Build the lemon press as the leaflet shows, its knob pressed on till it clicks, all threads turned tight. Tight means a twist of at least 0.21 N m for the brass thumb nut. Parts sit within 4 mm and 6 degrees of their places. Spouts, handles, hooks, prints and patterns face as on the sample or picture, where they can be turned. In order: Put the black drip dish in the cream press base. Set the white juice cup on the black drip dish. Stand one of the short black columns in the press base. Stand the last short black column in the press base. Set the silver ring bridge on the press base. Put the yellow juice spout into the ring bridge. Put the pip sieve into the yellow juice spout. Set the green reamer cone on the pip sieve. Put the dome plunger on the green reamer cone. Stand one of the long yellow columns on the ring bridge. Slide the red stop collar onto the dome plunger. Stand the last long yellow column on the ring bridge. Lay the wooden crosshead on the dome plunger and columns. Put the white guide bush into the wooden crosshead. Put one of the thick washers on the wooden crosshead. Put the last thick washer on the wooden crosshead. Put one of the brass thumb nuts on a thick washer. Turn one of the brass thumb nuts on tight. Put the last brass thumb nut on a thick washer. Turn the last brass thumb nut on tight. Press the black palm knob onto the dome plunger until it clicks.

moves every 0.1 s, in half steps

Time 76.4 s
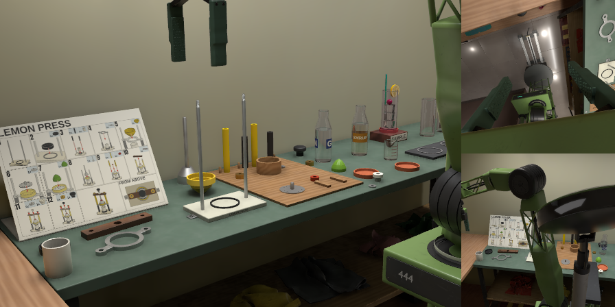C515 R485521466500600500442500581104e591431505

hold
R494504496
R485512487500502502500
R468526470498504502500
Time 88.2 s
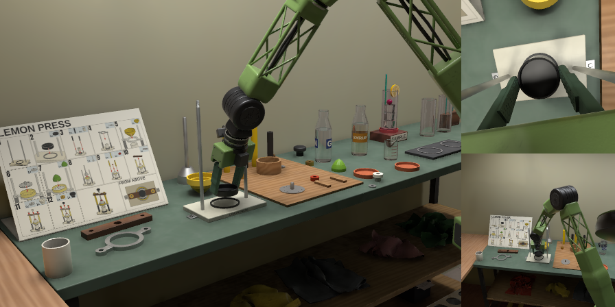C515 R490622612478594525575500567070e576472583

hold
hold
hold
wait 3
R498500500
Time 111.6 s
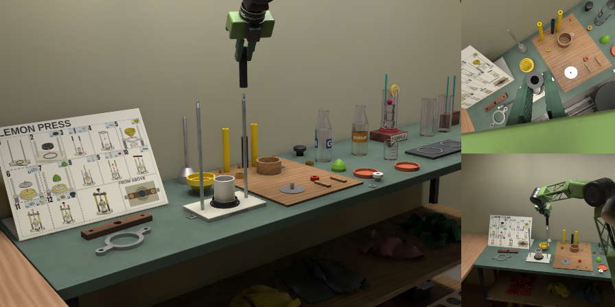C515 R505537624483582555595500530019e628454588

R498512500498500500500
R498520500
R498522500
R500518500
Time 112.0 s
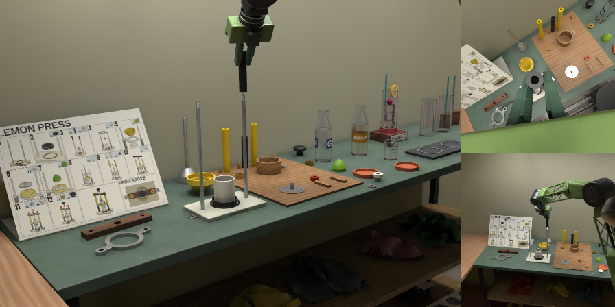C515 R505540624483582554595500530019e627455589

R500518500
R500522500
R500528500
R500534500
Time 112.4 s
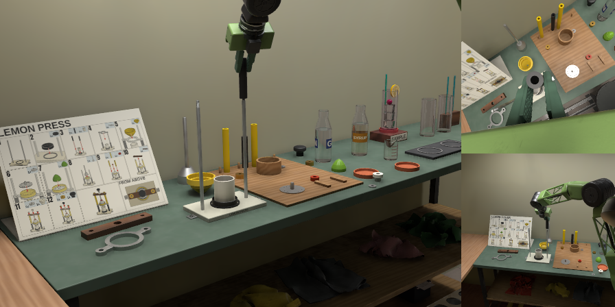C515 R505545624483582554595500530019e625455589

R500550500
R500570500
R500586500
R500596500
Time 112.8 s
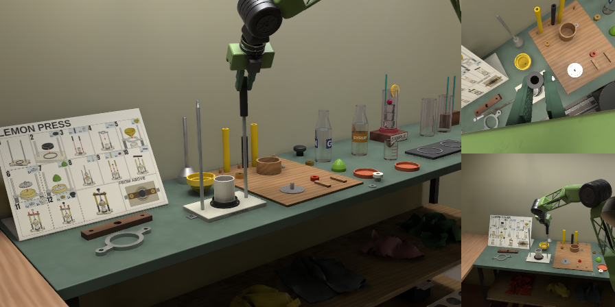C515 R505559624483582554595500530019e621458589

R500600500
R500600500
R500600500
R500598500
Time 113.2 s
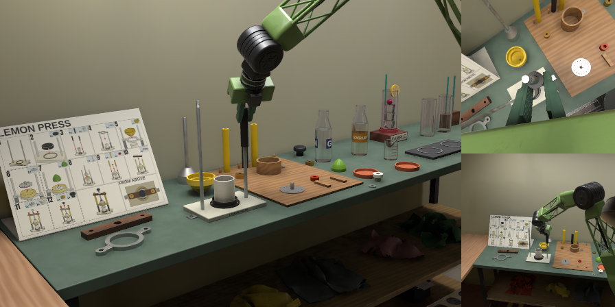C515 R505580624483582554595500530019e611463589

R500598500
R500600500
R500600500
R500594500
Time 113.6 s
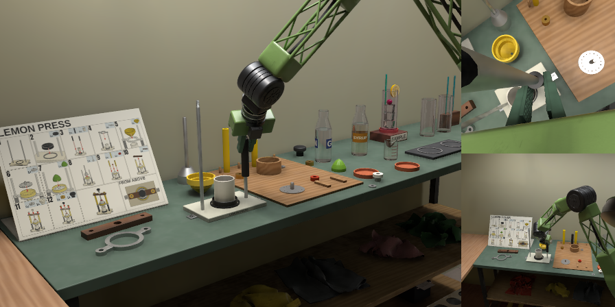C515 R505602624483582554595500530019e600470589

R500574500
R500554500
R500532500
R500518500
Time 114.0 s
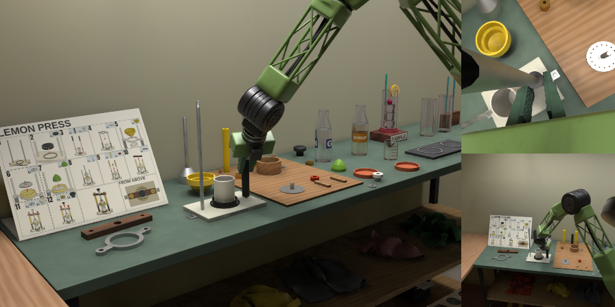C515 R505614624483582554595500530019e593476589

R500506500
R500502500
hold
hold
R500500500500500500510
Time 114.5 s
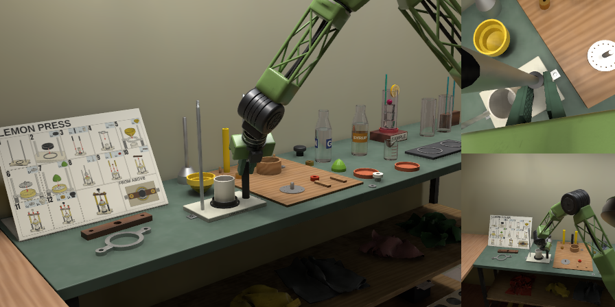C515 R505615624483582554595500530019e592476589

hold
hold
hold
hold
hold
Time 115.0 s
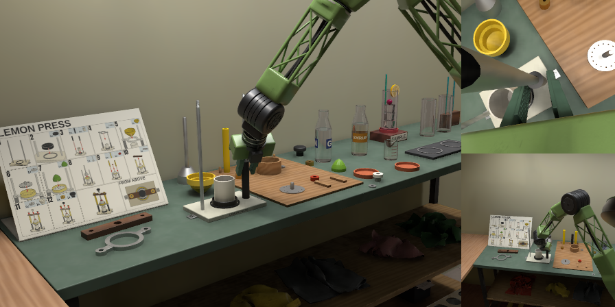C515 R505615624483582554595500530029e592476589

R503488492
R505472482
R512448465500502500500
R517428455500506500500
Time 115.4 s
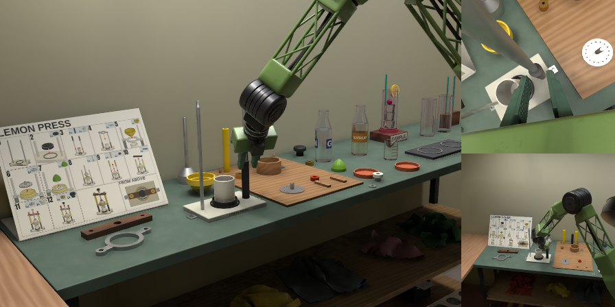C515 R507607619483582554596500529029e596473587

R527412456500510500500
R536404466498514500500
R547404491498516500500
R555406514500518500511
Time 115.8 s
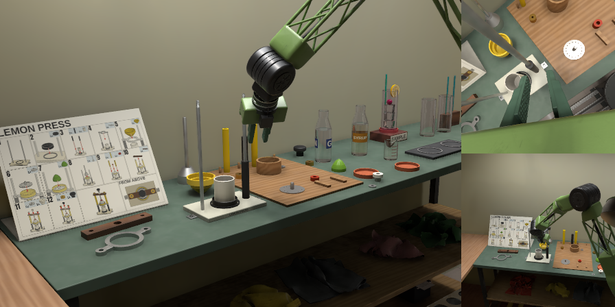C515 R515587615489583555598501519029e610463584

R560416540500522498500
R558426560500524498500
R545438579500528500500
R528442588500530500500
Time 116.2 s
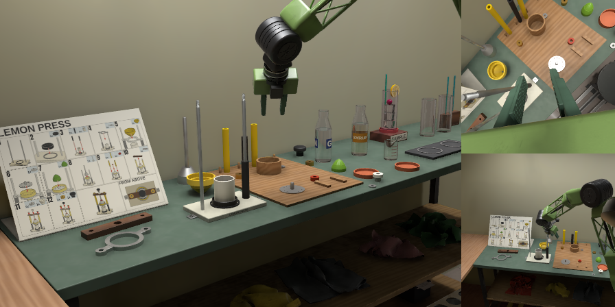C515 R526572628499583556600501500040e623457589

R512450597500530498500
R501454600500530498500
R491460602500530500500
R483464603500532500500
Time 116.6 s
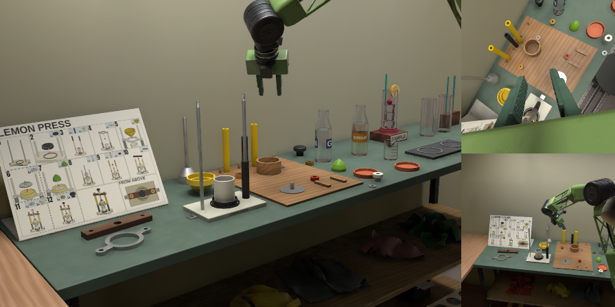C515 R526562649512583554598500478040e621458598

R477468603500532500500
R473470602500532500500
R471472600500532500500
R471474600502532500500
